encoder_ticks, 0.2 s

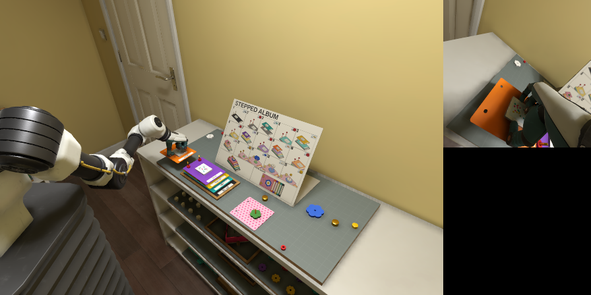R joints 35 -6 52 -33 -61 50, 624 -233 871, 1 0 -100, 79 -62 1, 27, tips 16 18 107, 16 76 108, 7 44 64, -10 41 57, -21 41 52. Torso joints 440. Base. Camera -353 -589 1558, 82 13 -56, 10 -99 -8
2449,1978,2644,1677,1354,2614,27,16,18,107,16,76,108,7,44,64,-10,41,57,-21,41,52,440,0,0,2048

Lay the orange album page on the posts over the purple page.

2406,2006,2795,1730,1263,2542,12,17,25,105,17,69,106,7,45,63,-10,41,57,-21,42,51,440,0,0,2048
